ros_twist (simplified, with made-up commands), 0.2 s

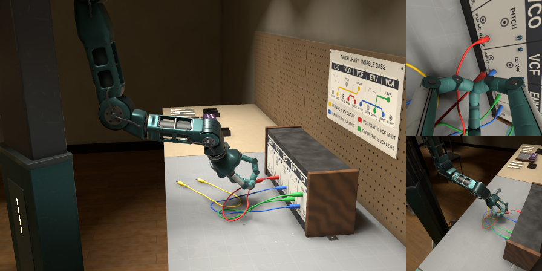R 461 -229 65, 65 -41 -64, -4 -86 52, 1, tips 0 -10 136, 5 3 134, -9 5 136. Base. Camera -482 -1096 576, 62 73 -27, 76 -65 -2

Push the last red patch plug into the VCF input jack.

twist: {linear: {x: 0.112, y: -0.014, z: -0.025}, angular: {x: 0.68, y: 0.01, z: -0.66}}
gripper: {position: 0.000}
thumb: {thumb_x: 0.000, thumb_y: 0.000, thumb_z: 0.000}
index: {index_x: 0.000, index_y: 0.000, index_z: 0.000}
middle: {middle_x: 0.000, middle_y: 0.000, middle_z: 0.000}
cmd_vel: {linear: {x: 0.000, y: 0.000}, angular: {z: 0.00}}
